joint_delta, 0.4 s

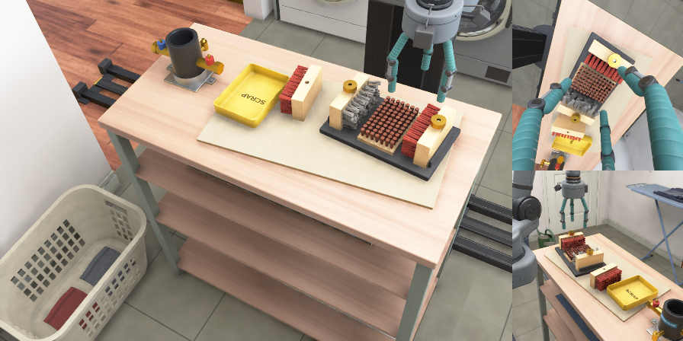R joints -40 23 7 125 -15 56 25, 436 177 180, 0 0 -100, 38 92 0, 98. Torso joints 808. Base. Camera 1274 371 961, -49 -38 -78, -50 86 -10

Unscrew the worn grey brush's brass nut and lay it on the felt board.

R555629470553513479731454 B500500500
